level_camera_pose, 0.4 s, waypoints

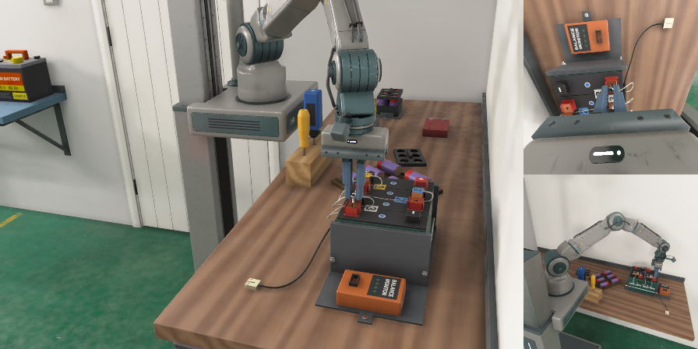R 146 418 857, 0 100 -1, -94 0 35, 9. Base. Camera 583, -2 40 92, 100 6 0
R537604464500600499406500535009 B500500500

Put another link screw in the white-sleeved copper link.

R536607465500600499406500535000
